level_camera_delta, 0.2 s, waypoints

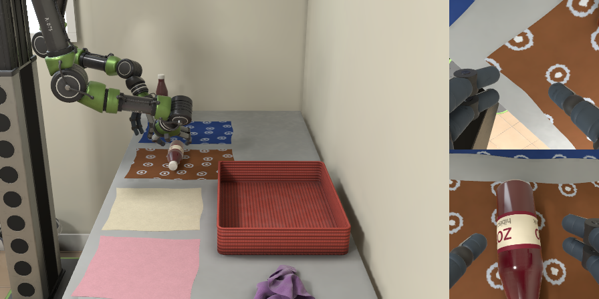R -174 704 1842, 14 68 72, 98 -17 -3, 68, tips 0 -43 145, 12 42 146, -12 43 147. L -294 709 1946, 0 100 0, 70 0 -71, 44, tips 0 31 146, 12 -30 147, -12 -30 147. Base. Camera 1587, 0 37 93, 100 0 0

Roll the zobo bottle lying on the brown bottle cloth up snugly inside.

R493492490489517505496t500502500i500499500m500498500 L499503501500500500499t500500501i500500500m500500500 B500500500
